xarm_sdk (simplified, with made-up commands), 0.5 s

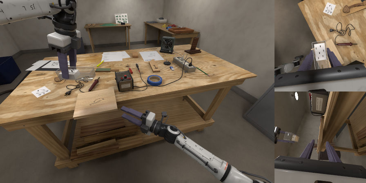R 546 70 10, 49 87 0, 0 0 -100, 48. L 592 300 229, 2 30 -95, 100 -6 0, 53. Base. Head 0 39. Camera 155 0 470, 78 0 -63, 0 -100 0
right.set_servo_cartesian([546.2, 70.1, 9.6, -90.0, 0.1, -29.4])
right.set_gripper_position(319)
left.set_servo_cartesian([591.6, 300.3, 228.9, -179.9, -17.3, 86.6])
left.set_gripper_position(351)
base.move(0.0, 0.0, 0.0)
head.move(0.0, 39.0)

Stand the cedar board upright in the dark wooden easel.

right.set_servo_cartesian([577.1, 125.3, 9.5, -90.1, 0.1, -29.4])
left.set_servo_cartesian([591.5, 300.3, 228.5, -179.9, -17.3, 86.6])
left.set_gripper_position(328)
base.move(0.3, 0.0, 0.0)
head.move(0.0, 38.9)
